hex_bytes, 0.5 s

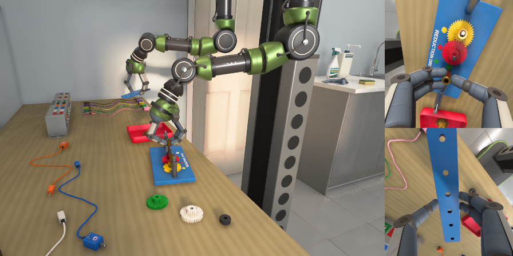R -263 229 1167, 2 100 0, 96 -2 -28, 33, tips 0 -26 145, 12 25 146, -12 25 146. L -71 312 716, 8 100 4, -90 8 -42, 5, tips 0 11 129, 12 -12 130, -12 -10 130. Base. Camera 374, 1 33 94, 100 -2 0

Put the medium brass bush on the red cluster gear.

800800800800800800DAB8008008008008008008008008009A484874D7F97E66D9FFF800800800800800800800800800800800800
